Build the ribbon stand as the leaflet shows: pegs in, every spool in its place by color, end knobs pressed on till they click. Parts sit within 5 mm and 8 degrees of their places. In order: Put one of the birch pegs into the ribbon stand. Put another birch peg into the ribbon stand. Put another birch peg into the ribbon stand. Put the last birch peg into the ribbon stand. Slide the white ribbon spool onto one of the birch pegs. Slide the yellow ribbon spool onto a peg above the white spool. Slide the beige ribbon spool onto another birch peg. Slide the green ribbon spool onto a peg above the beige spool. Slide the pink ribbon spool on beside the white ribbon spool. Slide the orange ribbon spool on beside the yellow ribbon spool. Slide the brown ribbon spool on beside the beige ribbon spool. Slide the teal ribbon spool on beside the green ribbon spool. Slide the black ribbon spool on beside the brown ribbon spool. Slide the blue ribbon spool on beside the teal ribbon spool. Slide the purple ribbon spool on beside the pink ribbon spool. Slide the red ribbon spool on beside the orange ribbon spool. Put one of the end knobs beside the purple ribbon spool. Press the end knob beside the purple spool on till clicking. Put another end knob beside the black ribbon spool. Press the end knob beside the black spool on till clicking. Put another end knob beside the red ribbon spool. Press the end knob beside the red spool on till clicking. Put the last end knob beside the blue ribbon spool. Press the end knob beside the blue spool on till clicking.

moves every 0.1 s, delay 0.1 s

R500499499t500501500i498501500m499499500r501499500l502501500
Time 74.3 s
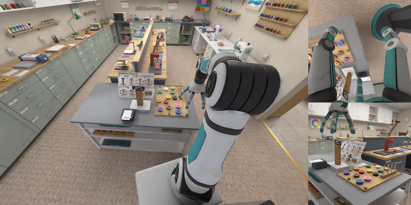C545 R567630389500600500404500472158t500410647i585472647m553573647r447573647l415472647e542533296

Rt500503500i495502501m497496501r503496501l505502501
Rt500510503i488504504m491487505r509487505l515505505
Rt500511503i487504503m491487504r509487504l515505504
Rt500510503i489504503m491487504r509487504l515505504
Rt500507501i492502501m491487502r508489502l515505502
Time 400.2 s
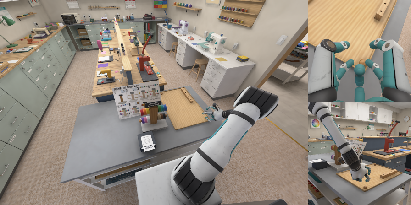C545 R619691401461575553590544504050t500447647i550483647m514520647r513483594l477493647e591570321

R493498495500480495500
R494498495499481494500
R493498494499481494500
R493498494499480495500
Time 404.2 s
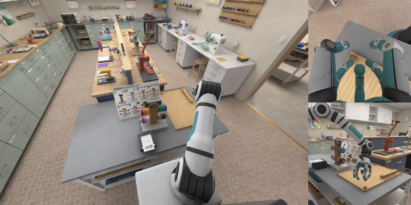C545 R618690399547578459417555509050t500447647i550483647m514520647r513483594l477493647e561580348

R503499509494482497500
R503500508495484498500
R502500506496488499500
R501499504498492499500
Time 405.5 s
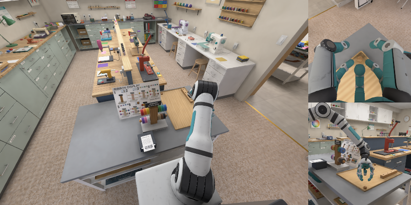C545 R620691406565571472424557469050t500447647i550483647m514520647r513483594l477493647e558580349

R509518495500505500500
R504521497500503500500
R501519498
R500514498
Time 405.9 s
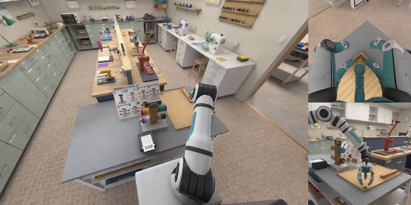C545 R623698404563571467422557474050t500447647i550483647m514520647r513483594l477493647e561587351

R500506499
R500502499
R500500499l498500501
Rl496500501
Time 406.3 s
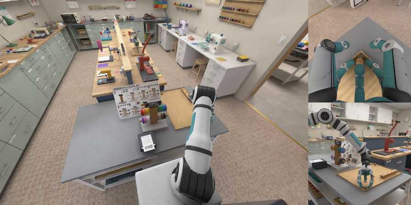C545 R624702404563571467422557475050t500447647i550483647m514520647r513483594l478493646e561590352

Rl495500501
hold
Rm498498500
Rl502502500
Rm498498500
Rm499497500
Rm499497500
Rm498497500l501501500
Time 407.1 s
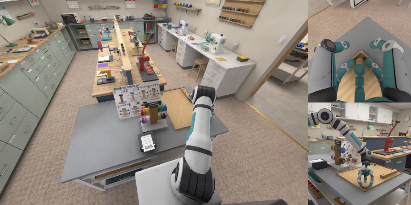C545 R624702404563571467422557474048t500447647i550483647m512517647r513483594l480494646e561590352

hold
Rm498498500
Rm498498500
Rl501501500
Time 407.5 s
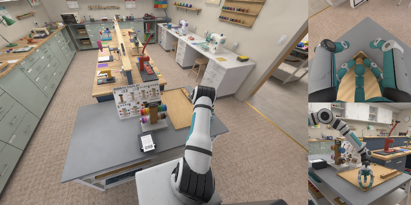C545 R624702404563571467422557474046t500447647i550483647m511515648r513483594l480494646e561590352

Rm498498500
Rl502502500
Rm497498500
R500498499
R500491499m496498499
R500484499m495496498
